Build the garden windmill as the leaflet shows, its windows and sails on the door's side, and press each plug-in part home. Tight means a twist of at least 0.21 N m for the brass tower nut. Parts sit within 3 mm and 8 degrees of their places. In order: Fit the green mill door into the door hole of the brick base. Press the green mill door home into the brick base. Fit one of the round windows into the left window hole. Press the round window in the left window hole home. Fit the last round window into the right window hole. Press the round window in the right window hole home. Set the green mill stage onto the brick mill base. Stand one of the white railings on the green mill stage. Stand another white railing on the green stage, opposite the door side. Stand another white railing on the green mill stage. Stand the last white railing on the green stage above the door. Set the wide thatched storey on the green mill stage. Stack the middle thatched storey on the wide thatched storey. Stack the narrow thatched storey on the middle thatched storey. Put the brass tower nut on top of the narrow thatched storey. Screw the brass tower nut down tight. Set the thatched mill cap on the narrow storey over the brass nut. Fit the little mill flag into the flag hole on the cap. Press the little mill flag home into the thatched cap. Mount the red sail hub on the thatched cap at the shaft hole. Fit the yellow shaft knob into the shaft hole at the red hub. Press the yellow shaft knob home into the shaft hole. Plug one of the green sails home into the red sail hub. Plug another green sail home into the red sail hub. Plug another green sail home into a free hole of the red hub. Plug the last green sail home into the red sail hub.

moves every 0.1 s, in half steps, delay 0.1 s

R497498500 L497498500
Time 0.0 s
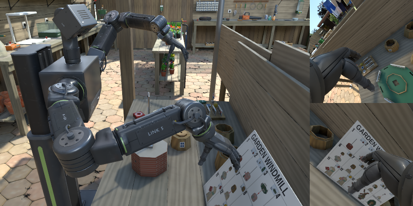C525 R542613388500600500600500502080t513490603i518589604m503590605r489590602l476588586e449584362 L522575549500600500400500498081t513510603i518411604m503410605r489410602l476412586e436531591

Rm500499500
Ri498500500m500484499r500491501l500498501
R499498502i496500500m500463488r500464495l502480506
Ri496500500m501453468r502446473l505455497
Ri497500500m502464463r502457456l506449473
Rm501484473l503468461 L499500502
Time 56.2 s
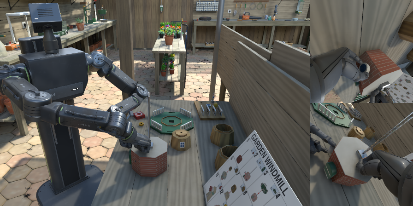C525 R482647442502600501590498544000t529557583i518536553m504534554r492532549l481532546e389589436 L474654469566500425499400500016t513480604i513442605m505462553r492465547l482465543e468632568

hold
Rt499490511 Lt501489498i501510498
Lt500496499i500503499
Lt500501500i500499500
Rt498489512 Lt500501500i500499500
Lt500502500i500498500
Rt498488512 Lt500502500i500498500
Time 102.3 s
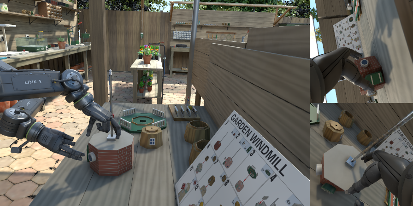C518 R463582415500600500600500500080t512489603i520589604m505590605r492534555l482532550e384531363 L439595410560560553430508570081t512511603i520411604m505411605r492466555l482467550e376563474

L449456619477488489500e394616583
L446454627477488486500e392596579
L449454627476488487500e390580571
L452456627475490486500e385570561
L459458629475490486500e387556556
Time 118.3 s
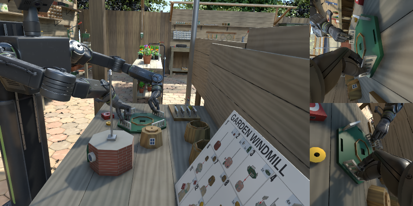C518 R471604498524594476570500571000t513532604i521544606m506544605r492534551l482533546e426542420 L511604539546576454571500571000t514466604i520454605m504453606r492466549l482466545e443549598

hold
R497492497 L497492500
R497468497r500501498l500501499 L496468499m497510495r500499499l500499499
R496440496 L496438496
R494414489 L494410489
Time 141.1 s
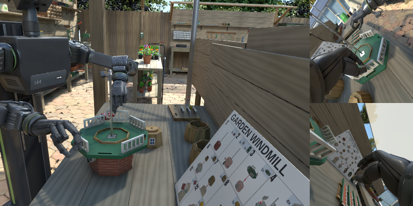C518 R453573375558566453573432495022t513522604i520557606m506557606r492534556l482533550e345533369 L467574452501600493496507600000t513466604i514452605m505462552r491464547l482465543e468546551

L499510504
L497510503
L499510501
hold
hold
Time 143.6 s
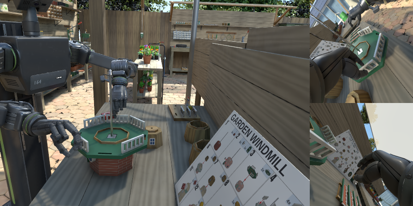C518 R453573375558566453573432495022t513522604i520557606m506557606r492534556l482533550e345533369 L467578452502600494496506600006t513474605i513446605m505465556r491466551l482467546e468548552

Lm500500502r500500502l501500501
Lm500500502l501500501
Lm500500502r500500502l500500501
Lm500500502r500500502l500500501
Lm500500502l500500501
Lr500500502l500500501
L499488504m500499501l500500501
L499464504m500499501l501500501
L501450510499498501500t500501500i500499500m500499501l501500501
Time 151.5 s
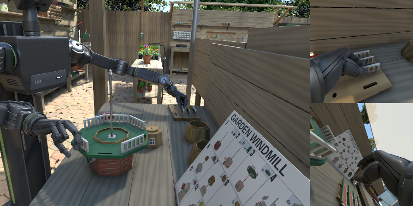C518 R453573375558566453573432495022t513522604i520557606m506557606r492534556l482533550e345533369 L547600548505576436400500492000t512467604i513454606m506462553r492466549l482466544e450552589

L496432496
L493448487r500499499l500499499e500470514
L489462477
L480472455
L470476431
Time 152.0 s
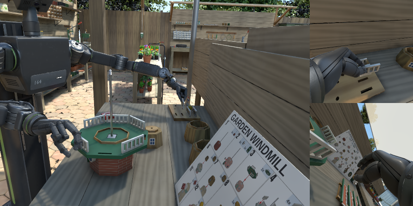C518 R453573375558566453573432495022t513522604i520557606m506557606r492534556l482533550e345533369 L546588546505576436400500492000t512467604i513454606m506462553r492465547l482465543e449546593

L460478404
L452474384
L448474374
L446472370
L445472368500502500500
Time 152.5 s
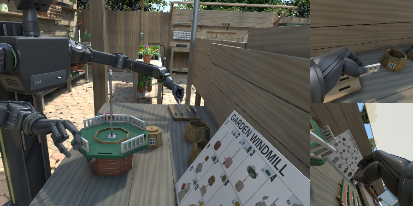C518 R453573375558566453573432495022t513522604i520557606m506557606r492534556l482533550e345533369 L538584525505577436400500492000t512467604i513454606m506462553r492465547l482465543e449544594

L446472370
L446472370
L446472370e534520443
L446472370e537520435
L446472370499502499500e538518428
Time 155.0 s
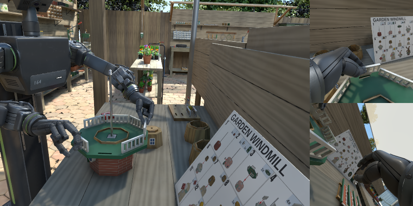C518 R453573375558566453573432495022t513522604i520557606m506557606r492534556l482533550e345532369 L498573425505577436400501494000t512467604i513454606m506462553r492465547l482465543e465554527

hold
Lt501488496r499499499
hold
L499498504
L500498506
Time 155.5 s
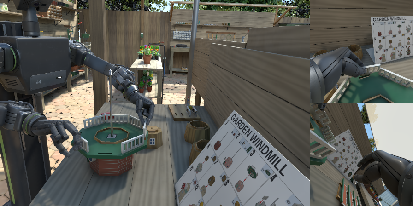C518 R453573374558566453573432495022t513522604i520557606m506557606r492534556l482533550e345532369 L498573425505577436400501494000t512467604i514454606m506462553r491464547l482465543e464554526

hold
L500498506
hold
hold
hold
L497498503500494503500
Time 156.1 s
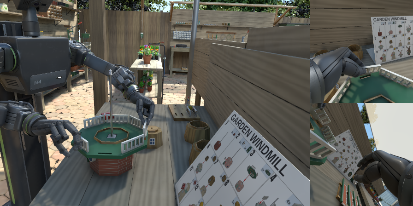C518 R453573375558566453573432495022t513522604i520557606m506557606r492534556l482533550e345532369 L499573426505577436400501494000t511467604i514454606m506462553r491464547l482465543e465554527

L497500503499488504500
L494500503499484507500e499496487
L494502503497484508500
Le503488492
hold
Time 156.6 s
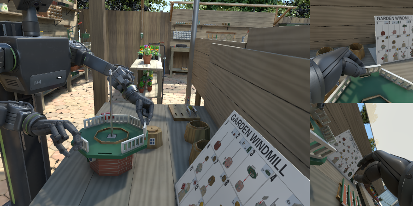C518 R453573374558566453573432495022t513522604i520557606m506557606r492534556l482533550e345532369 L498574426507576436401497486000t511467604i514454606m506462553r491464547l482465543e464554525

L500498503500498500500t503487496
L500498503
hold
hold
L499502501
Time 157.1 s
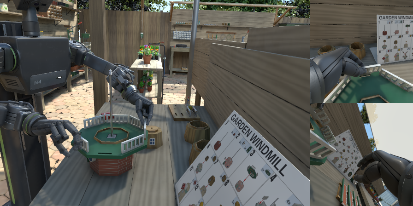C518 R453573375558566453573432495022t513522604i520557606m506557606r492534556l482533550e345532369 L498574426507576436401496484000t512467605i514454606m506462553r491464547l482465543e465553525

L499504501
L499506501
L499506504
L499508504
L499510504
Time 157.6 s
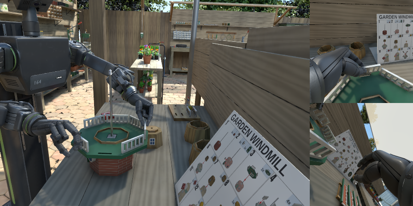C518 R453573374558566453573432495022t513522604i520557606m506557606r492534556l482533550e345532369 L498575426508576436401496484000t512467605i514454606m506462553r491464547l482465543e464553525

hold
hold
L499500501
hold
hold
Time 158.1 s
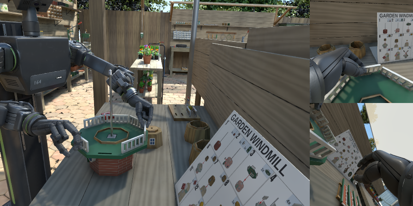C518 R453573374558566453573432495022t513522604i520557606m506557606r492534556l482533550e345532369 L498576426507576436401496484000t512467605i514454606m506462553r491464547l482465543e464554525

hold
L500506503
L499512504t503491497i502510497
L499512504t501497499i501503499
Lt500501500i500499500
L499500501
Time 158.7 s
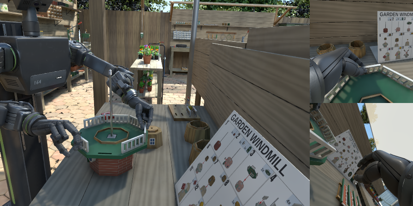C518 R453573374558566453573432495022t513522604i520557606m506557606r492534556l482533550e345532369 L498578426507576436401496484000t512468605i514453606m506462553r491464547l482465543e464555525

Lt499502500i499498500
Lt500502500i500498500
Lt500506499i499495499m500500501r500501501l500500501
Lm500500502
Lt501504500m500501503r500502505l500501503
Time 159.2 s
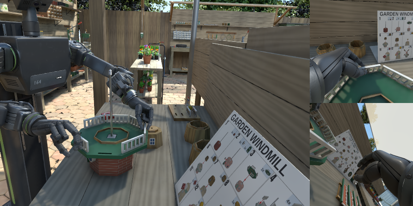C518 R453573374558566453573432495022t513522604i520557606m506557606r492534556l482533550e345532369 L498578426507576436401496484002t512471605i513450606m506462553r491464547l481465543e464555525

Li500498500m500501507r500501503l501502505
Lr500501506
Lm499499503l500500502
Lm499500502r500500504l500500501
Ll500500501
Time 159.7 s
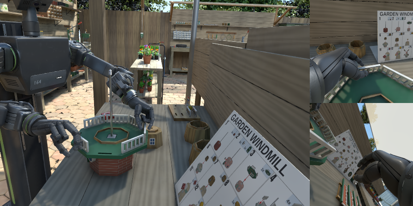C518 R453573374558566453573432495022t513522604i520557606m506557606r492534556l482533550e345532369 L498578426507576436401496484008t512475605i513446605m506463560r491466553l482467548e464555525

Ll501501502
Lm500500501l501500501
Ll501500501
L499488507l500500501
L497466517
L499448527
L501444538e517472534
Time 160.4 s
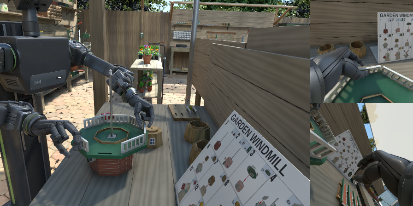C518 R453573374558566453573432495022t513522604i520557606m506557606r492534556l482533550e345532369 L498575427507576436401496484008t512475605i513446605m505463562r491466556l482467550e464555526

L504454550500502500500e520468545
L510468561e517476559
L515480581e511488576
L523488602e506496596
L528494622500502500500e500496616
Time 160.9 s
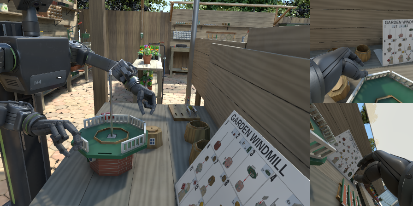C518 R453573374558566453573432495022t513522604i520557606m506557606r492534556l482533550e345532369 L500568439507576436401496485008t512475605i513446605m505463562r491466556l482467550e467550536

L528498633e491496627
L530498637500502500500e483492630
L531496639e474486627
L531496639501502499500e466482627
L531498639e459478620
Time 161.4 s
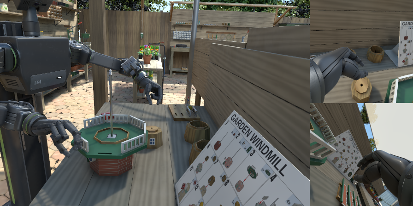C518 R453573375558566453573432495022t513522604i520557606m506557606r492534556l482533550e345532369 L506567466507576435401497486008t512475605i513446605m505463562r491466556l482467550e466549562

L531500639501502499500e452474616
L532502637e446470610
L532506637500502500500
L531510636500502500500
L531516636
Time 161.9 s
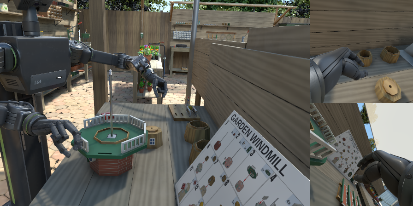C518 R453573375558566453573432495022t513522604i520557606m506557606r492534556l482533550e345532369 L513568495506576436401497487008t512475605i513446605m505463562r491466556l482467550e455543586

L531520636501502499500
L531524636
L530528634500502497500
L530532634
L530536632501502499500
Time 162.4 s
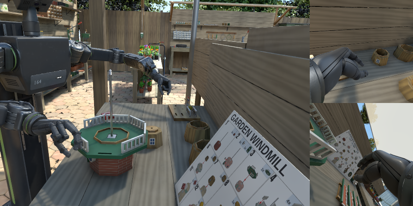C518 R453573375558566453573432495022t513522604i520557606m506557606r492534556l482533550e345532369 L520573523506576436401498489008t512475605i513446605m505463562r491466556l482467550e442536602

L530538632
L530538632501502499500
L530540632
L530540632
L530540632
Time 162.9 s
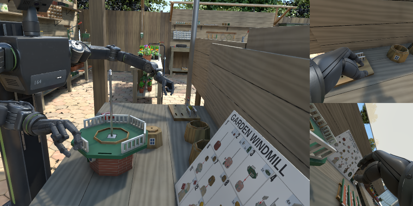C518 R453573375558566453573432495022t513522604i520557606m506557606r492534556l482533550e345532369 L527581550505576436400499490008t512475605i513446605m505463562r491466556l482467550e435533608

L530540632501502499500
L527536620
L524530603
L515522575
L507512541500500497500
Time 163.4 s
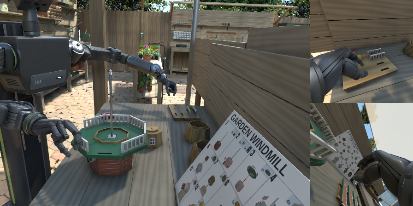C518 R453573375558566453573432495022t513522604i520557606m506557606r492534556l482533550e345532369 L533589576505576436400499491008t512475605i513446605m505463562r491466556l482467550e436536607

hold
L497500503501500499500
L497498500
hold
B501499500
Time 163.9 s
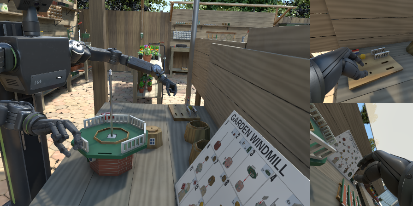C518 R453573375558566453573432495022t513522604i520557606m506557606r492534556l482533550e345532369 L534590579505577436400500491008t512475605i513446605m505463562r491466556l482467550e436537606

B508496500
B521489500
B534481500
B544476500
B549474499
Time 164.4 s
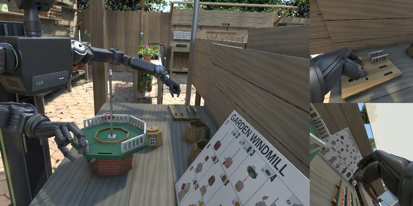C518 R460573367558566453573432495022t513522604i520557606m506557606r492534556l482533550e351532362 L540590571506577436400500491008t512475605i513446605m505463562r491466556l482467550e442537599

B547475499
B539479500
B527486500
B512493500
hold
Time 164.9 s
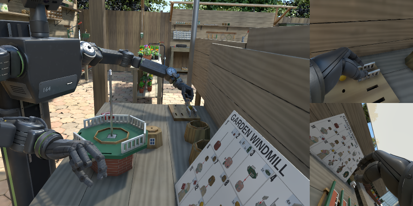C518 R475574348558566453573432494022t513522604i520557606m506557606r492534556l482533550e366532343 L556590552505577436400500492008t512475605i513446605m505463562r491466556l482467550e458537580

hold
hold
hold
hold
hold
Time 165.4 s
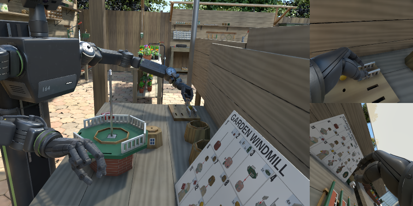C518 R475573348558566453573432495022t513522604i520557606m506557606r492534556l482533550e367532343 L555590553505577436400500492008t512475605i513446605m505463562r491466556l482467550e458537580

hold
hold
hold
hold
hold
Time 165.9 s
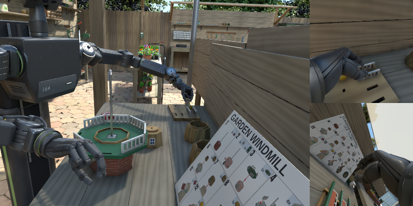C518 R475573348558566453573432495022t513522604i520557606m506557606r492534556l482533550e367532342 L555590553505577436400500492008t512475605i513446605m505463562r491466556l482467550e458537580

hold
L499496501t500501500i500499500
L501496501
L503496503
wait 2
L497498500
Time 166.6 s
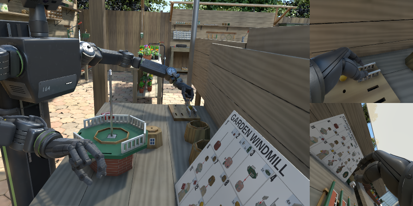C518 R475573348558566453573432495022t513522604i520557606m506557606r492534556l482533550e367532342 L556590553505577436400500492009t512476605i513445605m505463562r491466556l482467550e459538579

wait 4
L497498497
hold
hold
hold
L497516494
L497532489
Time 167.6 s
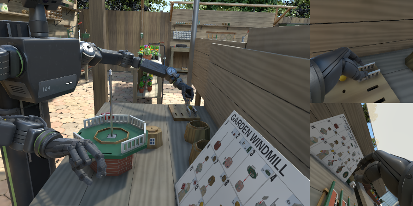C518 R475573348558566453573432495022t513522604i520557606m506557606r492534556l482533550e367532342 L556590553505577436400500492009t512476605i513445605m505463562r491466556l482467550e458537579

L499546484
L500546483
L500544486
L499538487
L499526490
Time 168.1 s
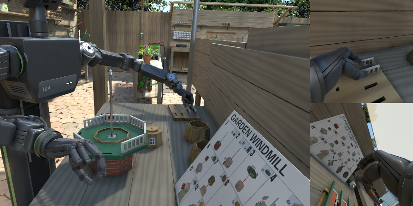C518 R475573348558566453573432495022t513522604i520557606m506557606r492534556l482533550e367532342 L556599550505577436400500492009t512476605i513445605m505463562r491466556l482467550e460542578

hold
hold
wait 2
L499498501499500499500
hold
hold
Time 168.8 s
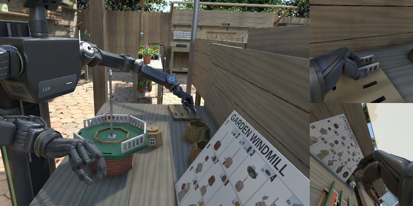C518 R475573348558566453573432495022t513522604i520557606m506557606r492534556l482533550e367532342 L556602549505577436400500492009t512476605i513445605m505463562r491466556l482467550e461544577

hold
hold
Lt500494499i500504500
hold
Lt500494500i500504500
Lt500496500i500504500
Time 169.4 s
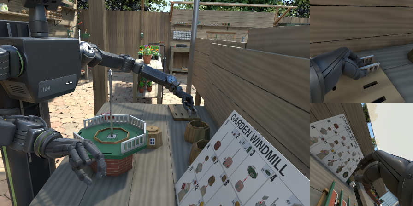C518 R475573348558566453573432495022t513522604i520557606m506557606r492534556l482533550e367532342 L556602549506576436400500492004t512472604i513448605m505463562r491466556l482467550e461544576

Lt500497500i500504500
Lt500496500i500505500
Lt500496500i500505500
Lt500498499i500503499
Lt501494497i501507497m500500499r500500499l500500499
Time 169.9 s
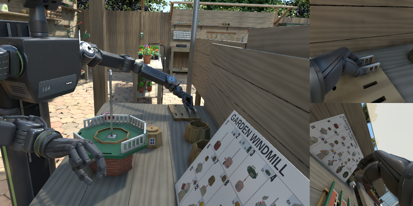C518 R475573348558566453573432495022t513522604i520557606m506557606r492534556l482533550e367532342 L556602549506576436400500492000t512468605i513452606m505463562r491466556l482467550e461544576

Lt501489495i502511495m500500497r500500497l501500498
hold
Lt501488496m500500497l501500498
Lm500500497r500500498l501500498
Lr500500498
Lm500500497r500500498l500500498
hold
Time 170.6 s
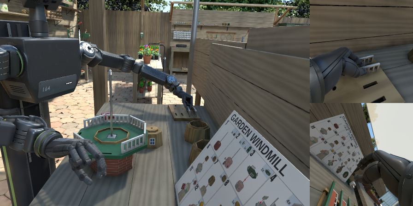C518 R475573348558566453573432495022t513522604i520557606m506557606r492534556l482533550e367532342 L556602549506576436400500492000t512467604i514454605m505463557r491466552l483467547e461544576

Lt502489496m500500498r500500498l500500498
Lm500500498r500500498
L497494500
L497470500m500500498r500499498l500499499
L497442500
L497428500
L494430497
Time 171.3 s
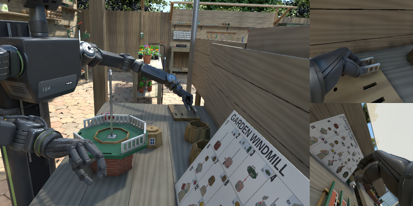C518 R475573348558566453573432495022t513522604i520557606m506557606r492534556l482533550e367532342 L556598549506576436400500492000t513467604i514454605m505462553r492466548l482466544e460542578

L490442487
L484452476499500499500
L473454453496500499500
L460450432493498496500
L448444411492498494500
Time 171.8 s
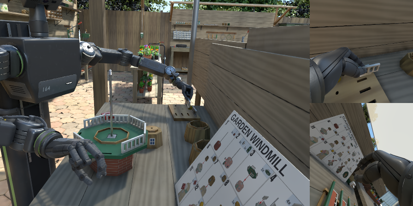C518 R475573348558566453573432495022t513522604i520557606m506557606r492534556l482533550e367532342 L554586546506576435400501491000t513467604i514454605m505463553r492465548l482466544e456535581

L441438398492496494500
L436436391489498494500
L435436387487502493500
L435440384486506489500
L434444383484508487500
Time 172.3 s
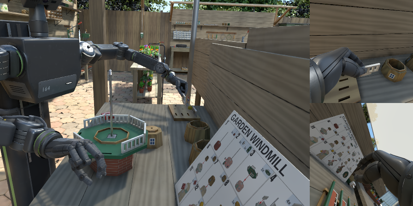C518 R475573348558566453573432495022t513522604i520557606m506557606r492534556l482533550e367532342 L543574525511572431401504489000t513467604i514454605m505463553r492465548l482466544e450526585

L434450383482512484500
L432454381482514482500
L431460380480518480500
L431462380480522480500
L432466381479528479500
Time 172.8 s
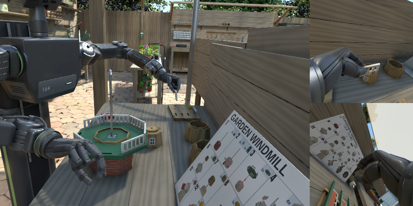C518 R475573348558566453573432495022t513522604i520557606m506557606r492534556l482533550e367532342 L530564500513562423401515496000t513467604i514454605m505463553r492465548l482466544e449525586

L432470381480534480500
L434474380480538480500
L434478380480542480500
L435482378482546482500e558556453
L436484380483550483500e565546443
